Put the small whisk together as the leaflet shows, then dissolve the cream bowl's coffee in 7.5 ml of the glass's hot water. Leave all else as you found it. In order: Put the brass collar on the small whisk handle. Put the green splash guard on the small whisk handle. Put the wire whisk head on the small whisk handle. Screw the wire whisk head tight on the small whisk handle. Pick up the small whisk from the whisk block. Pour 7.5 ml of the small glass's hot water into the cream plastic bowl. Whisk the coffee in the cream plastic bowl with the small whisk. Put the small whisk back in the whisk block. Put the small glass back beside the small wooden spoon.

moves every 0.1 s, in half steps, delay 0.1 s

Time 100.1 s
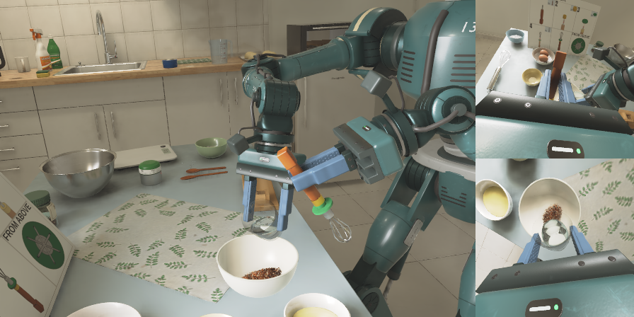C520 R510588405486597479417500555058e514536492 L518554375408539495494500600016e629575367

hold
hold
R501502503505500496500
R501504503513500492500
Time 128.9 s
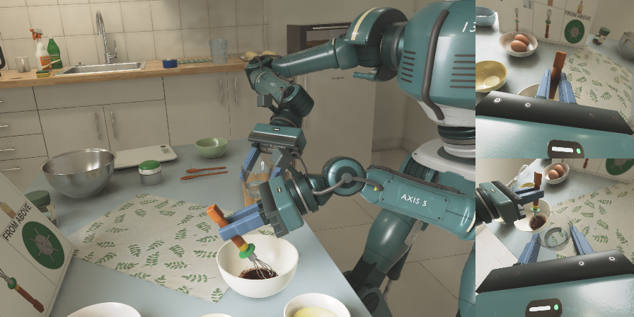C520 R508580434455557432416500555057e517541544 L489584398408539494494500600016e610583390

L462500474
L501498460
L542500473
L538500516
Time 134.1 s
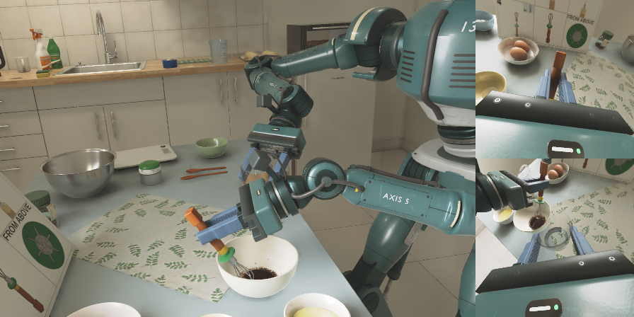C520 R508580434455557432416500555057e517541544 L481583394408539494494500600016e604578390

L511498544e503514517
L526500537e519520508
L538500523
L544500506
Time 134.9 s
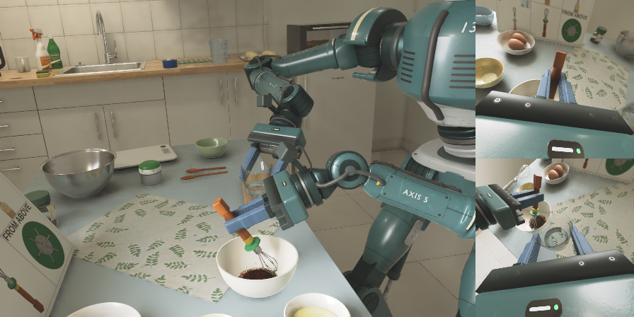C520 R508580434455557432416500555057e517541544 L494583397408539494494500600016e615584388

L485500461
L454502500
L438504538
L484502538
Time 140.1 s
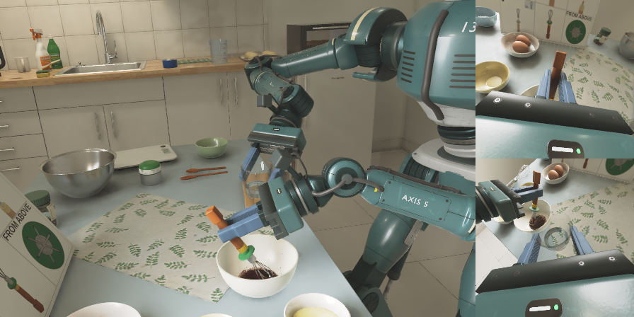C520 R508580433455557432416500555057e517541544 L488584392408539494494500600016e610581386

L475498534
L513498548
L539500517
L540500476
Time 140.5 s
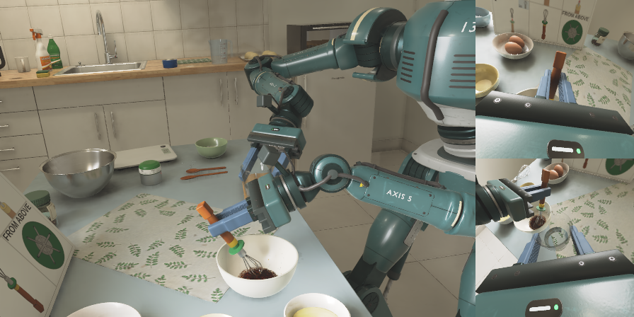C520 R508580434455557431416500555057e517541544 L488584399408539494493500600016e610583390

L505500457
L466500465
L458498505
L478500543
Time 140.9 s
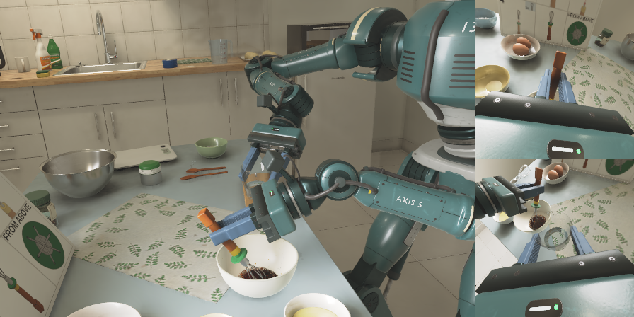C520 R508580434455557432416500555057e517541544 L485584394408539495494499600016e608580388

L517498538
L547500513
L532500474
L498500453
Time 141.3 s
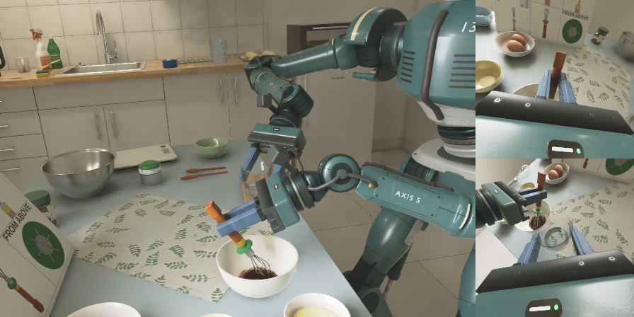C520 R508580434455557432416500555057e517541544 L490584396408539494494500600016e612583389

L466500475
L455500513
L485498540
L525498541
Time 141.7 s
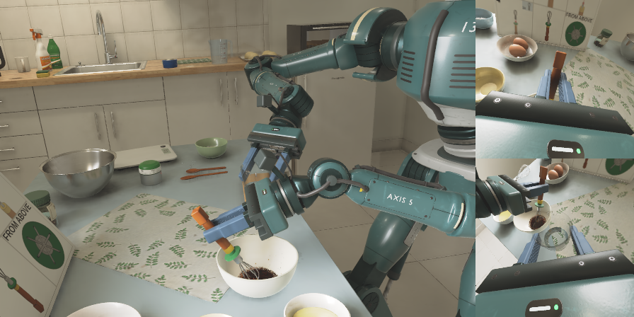C520 R508580434455557432416500555057e517541544 L484584397408539494494500600016e607581390

L541500504
L534500468
L505502475
L477500499
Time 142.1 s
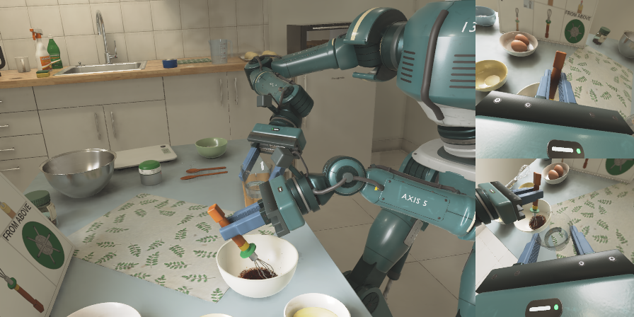C520 R508580433455557432416500555057e517541544 L490584394408539494494500600016e612583388

L477498509
L492498504
hold
L500500500
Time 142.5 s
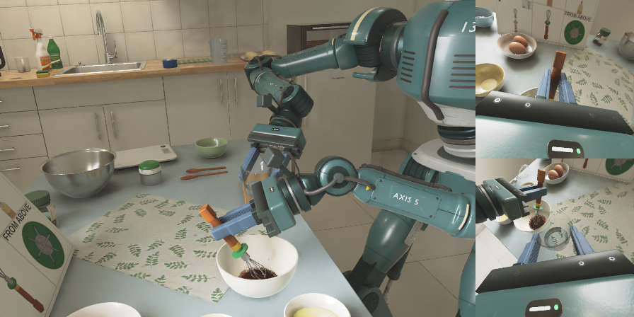C520 R508580434455557432416500555057e517541544 L487584396408539494494500600016e610582389

hold
hold
hold
hold
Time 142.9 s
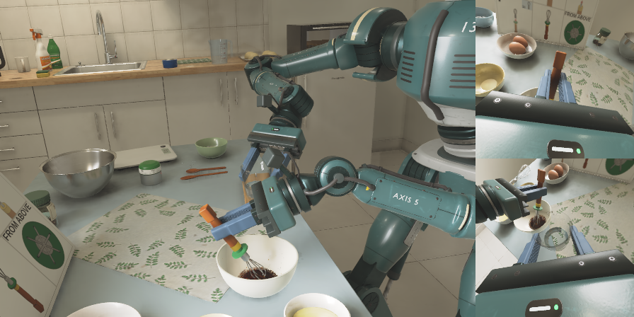C520 R508580434455557432416500555057e517541544 L487584396408539494494500600016e610582389

hold
hold
hold
hold
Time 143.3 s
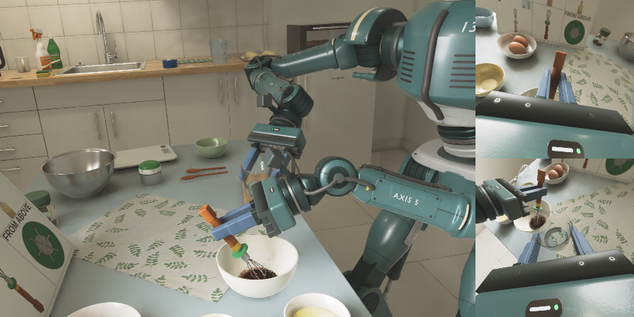C520 R508580434455557432416500555057e517541544 L487584396408539494494500600016e610582389

hold
hold
hold
hold
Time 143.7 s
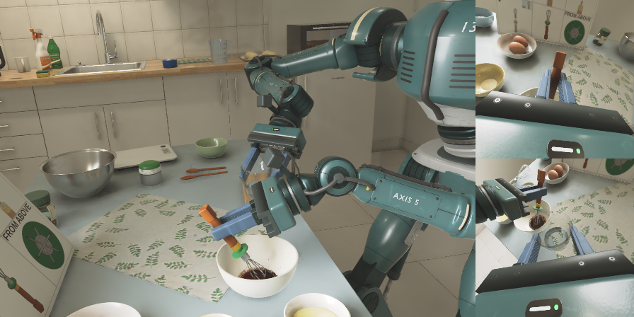C520 R508580434455557432416500555057e517541544 L487584396408539494494500600016e610582389

hold
hold
hold
hold
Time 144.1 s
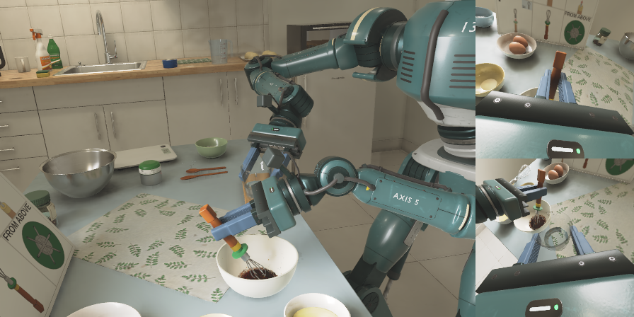C520 R508580434455557432416500555057e517541544 L487584396408539494494500600016e610582389

hold
hold
hold
L481498504
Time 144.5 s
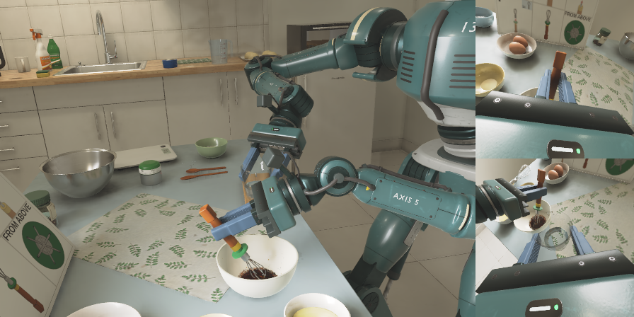C520 R508580434455557432416500555057e517541544 L487584396408539494494500600016e610582389

L469498503
L498500482
L534500468
L542500499e535516485
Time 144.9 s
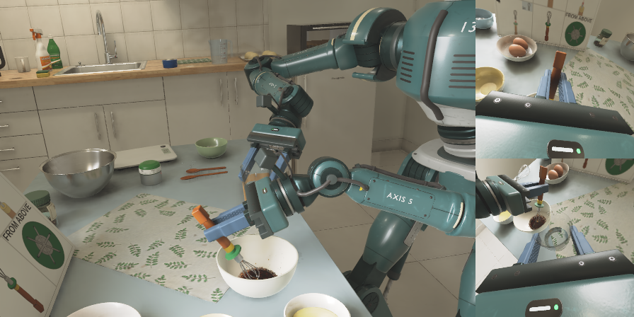C520 R508580434455557431416500555057e517541544 L487584392408539494494500600016e610581388

L525500541e517518511
L483500539
L452500511
L473500472
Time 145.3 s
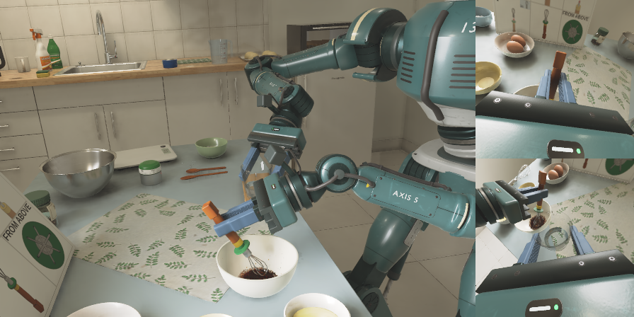C520 R508580434455557432416500555057e517541544 L485584398408539494494500600016e607581391

L513500453
L538500483
L540500527
L499500540
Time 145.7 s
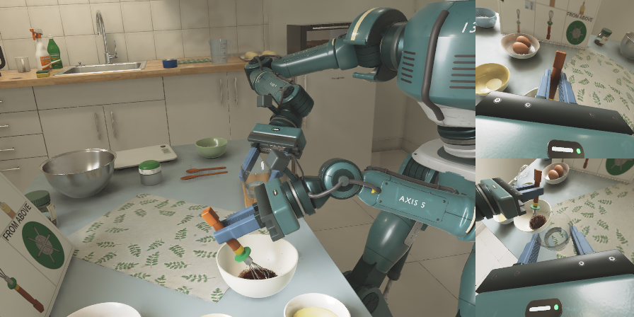C520 R508580434455557432416500555057e517541544 L491584395408539494494500600016e612583388

L459500525
L462500484
L493498454
L530498470
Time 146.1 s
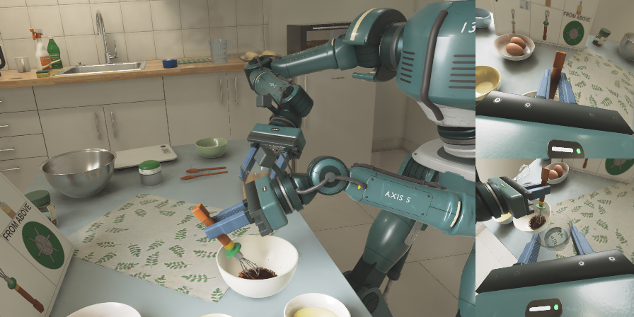C520 R508580434455557432416500555057e517541544 L485584394408539494494500600016e608580388

L547498510
L516500537
L471500539
L458500501
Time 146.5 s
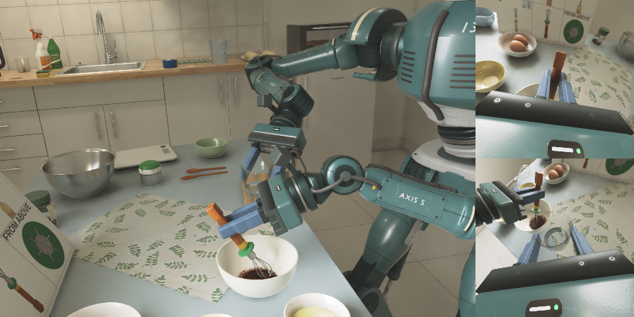C520 R508580434455557432416500555057e517541544 L487584399408539494494500600016e609583391

L475500462
L516500462
L549500492
L529498529
